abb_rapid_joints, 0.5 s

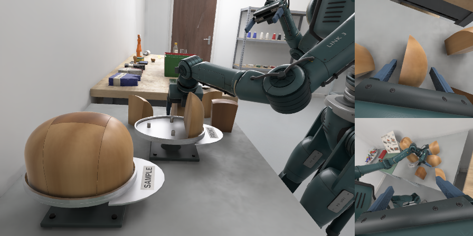R joints 0 56 32 143 -68 82 6, 299 -202 373, 30 77 -56, 77 -54 -34, 110. L joints 41 19 -50 76 -123 67 -32, 537 42 45, 18 -46 -87, -93 -38 0, 87. Torso joints 467. Base. Camera 366 857 326, 21 -92 -34, -97 -25 7
T_ROB_R: MoveAbsJ [-0.4,56.5,31.6,142.6,-68.1,81.9,5.7], vmax, fine, tool0;
T_ROB_R: g_MoveTo 110.0;
T_ROB_L: MoveAbsJ [41.0,18.9,-50.1,75.7,-123.2,67.2,-32.0], vmax, fine, tool0;
T_ROB_L: g_MoveTo 86.5;
Set_torso [467.1];
Set_base [0.0,0.0,0.0];

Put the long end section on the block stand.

T_ROB_L: MoveAbsJ [41.0,18.7,-50.2,75.5,-123.4,66.9,-31.9], vmax, fine, tool0;
T_ROB_L: g_MoveTo 46.5;
Set_base [-0.1,-0.2,0.0];
